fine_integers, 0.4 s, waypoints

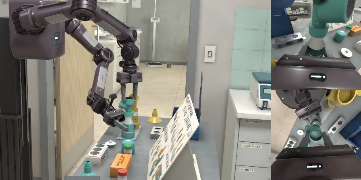R 500 -80 1055, 0 0 -100, 76 65 0, 47. L 504 -82 915, 82 -49 -31, -51 -86 0, 49. Base. Camera 809 -1736 1471, -16 96 -22, 98 17 3
50007,-8040,105497,-13100,-28546,-70,4688,50447,-8209,91470,22308,-6160,16235,4865,0,0,0

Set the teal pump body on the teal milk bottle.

49885,-8022,104470,-15906,-27107,-57,4215,50411,-8176,91475,22310,-6176,16253,4292,-1,-2,3
